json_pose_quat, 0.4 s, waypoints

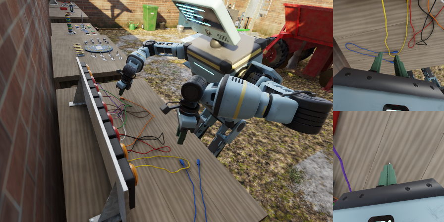R 495 -411 45, 22 -33 -92, -83 -56 0, 0. L 466 291 227, 8 -3 -100, -42 -91 0, 32. Base. Camera 782 683 686, -43 -70 -57, -88 47 9
{"right": {"position": [0.495, -0.411, 0.045], "rotation": [0.095, 0.865, -0.460, 0.176], "gripper": 0.000}, "left": {"position": [0.466, 0.291, 0.227], "rotation": [0.008, 0.975, -0.217, 0.043], "gripper": 0.032}, "base": [0.000, 0.000, 0.000]}

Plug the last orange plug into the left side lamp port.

{"right": {"gripper": 0.032}}
